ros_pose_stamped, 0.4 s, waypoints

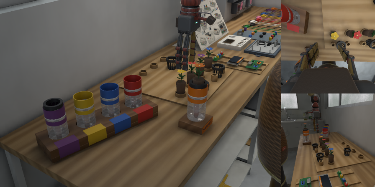R 464 164 178, 0 2 -100, 37 -93 -1, 76. Base. Camera -304 927 614, 72 -51 -47, -59 -81 -3
pose: {position: {x: 0.4644, y: 0.1644, z: 0.1784}, orientation: {x: -0.982, y: -0.188, z: -0.001, w: 0.008}}
gripper: {position: 0.0760}
base: {forward: 0.0000, left: 0.0000, turn_left: 0.000}

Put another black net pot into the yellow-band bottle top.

pose: {position: {x: 0.4580, y: 0.0866, z: 0.1305}, orientation: {x: -0.982, y: -0.187, z: 0.000, w: 0.003}}
base: {forward: -0.0001, left: 0.0000, turn_left: 0.000}
